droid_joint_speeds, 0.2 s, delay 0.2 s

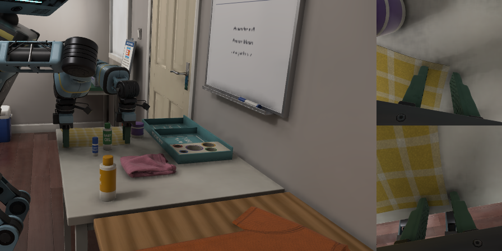R joints 126 26 -123 133 75 -62 103, 314 -99 800, -2 4 -100, 10 -99 -4, 32. L joints 111 -9 -102 53 -90 79 -111, 547 -80 801, -1 3 -100, 10 -99 -3, 33. Torso joints 391. Base. Camera 394 -1449 1248, 28 92 -26, 96 -27 7

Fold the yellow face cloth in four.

[-0.03, -0.01, -0.02, -0.02, -0.04, 0.01, 0.01, 0.71, -0.03, 0.00, -0.01, -0.01, -0.02, -0.02, 0.00, 0.70, 0.000, 0.000, 0.000, 0.00]
